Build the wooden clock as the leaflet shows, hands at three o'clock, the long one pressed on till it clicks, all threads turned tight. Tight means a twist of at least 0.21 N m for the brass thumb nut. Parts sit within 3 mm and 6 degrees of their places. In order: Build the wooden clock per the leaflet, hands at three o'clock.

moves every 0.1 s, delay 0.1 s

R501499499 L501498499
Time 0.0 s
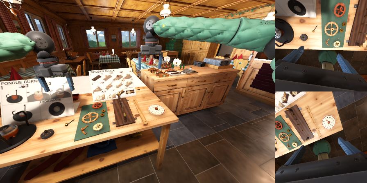C527 R521537397500600500600500509110e631500335 L403557362500600500600500509110e319521270

B502500500
B508500500
B516500500
B522500500
B527500500
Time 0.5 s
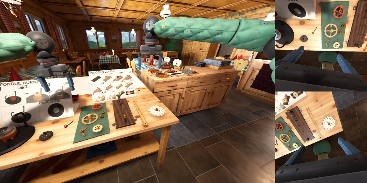C527 R521537398500600500600500509110e630500336 L403557363500600500600500509110e319521270

B530500500
B531500500
B528500500
B522500500
B516500500
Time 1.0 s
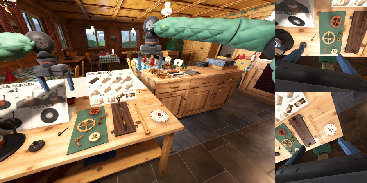C527 R521538397500600500600500509110e631500334 L403557362500600500600500509110e319521268

B509500500
hold
hold
hold
hold
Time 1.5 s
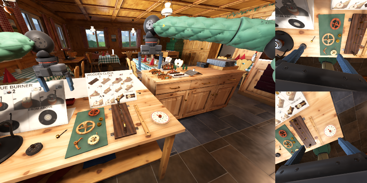C527 R521537397500600500600500509110e631500335 L403556362500600500600500509110e319521269

R501500501 L503506501500501500460
L506514500500501500460
L510525499500502500460
L513535499500503500500
L514542499500503500460e502509513
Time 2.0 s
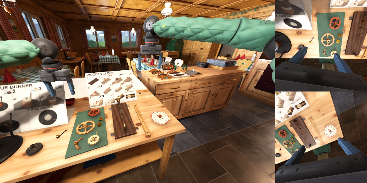C527 R521537398500600500600500509110e630500336 L405565362500600500600500507078e319523271

L515545500500503500468e503509515
L516546500501503500500e504511517
L517547500501503500500e504512518
L516546499500503500500e505511519
L515545499500503500500
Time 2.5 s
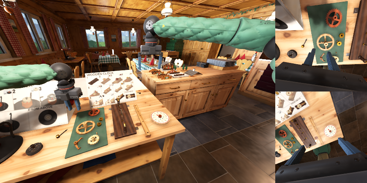C527 R521537397500600500600500509110e630500335 L413590363500600500600500502038e320529277

L514541499500503500500
L512534500
L509525500500502500500
L507516499e504504511
L504507499501501500500e504501508
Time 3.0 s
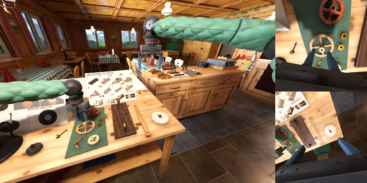C527 R521537397500600500600500509110e630500335 L419609363500600499600500497038e322534284

hold
hold
hold
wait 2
L502497499
hold
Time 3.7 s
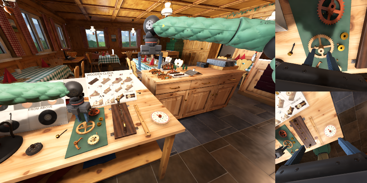C527 R521537397500600500600500509110e630500335 L419610363500600500600500497038e322534285

hold
hold
L501506499
L501514498
L501517498
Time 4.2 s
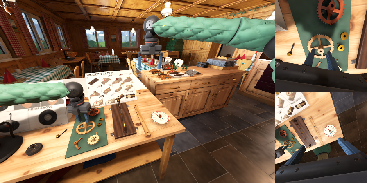C527 R521537397500600500600500509110e630500335 L419612363500600500600500497038e322535285

L501514499
L501511499
L501507499
hold
hold
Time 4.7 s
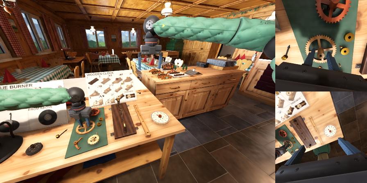C527 R521537397500600500600500509110e630500335 L419619363500600500600500497038e322538286

hold
L501498500500500500462
hold
L501499499
hold
hold
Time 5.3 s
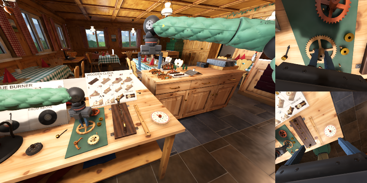C527 R521537397500600500600500509110e630500335 L419619363500600500600500497020e322538286

hold
L501494499
L502485499e504492504
L506473501
L514460502
L523455504500501500500
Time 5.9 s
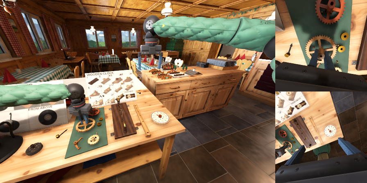C527 R521537397500600500600500509110e630500335 L421611363500600500600500497020e323535286

L532455506e521477526
L539461509500502500500e526475532
L545466510e531476537
L549473510500501500500e535479540
L553478510500502500500e538482542
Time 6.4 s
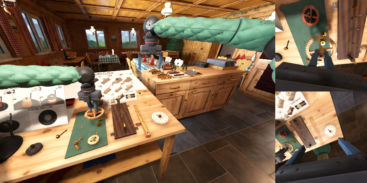C527 R521537397500600500600500509110e630500335 L440591367500600500600500494020e333523297

L553486511e539486541
R501498498 L555493511500501499500e542489542
L552500511500502499500e541495540
L547506510e539500537
L536509507501501500500
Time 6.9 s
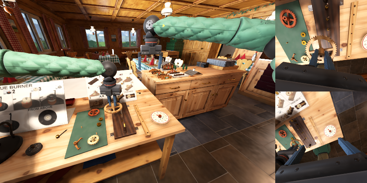C527 R521537397500600500600500509110e630499335 L467587373500600499600500491020e353514317

L525509504501501500500
L513506502
L505502500
hold
hold
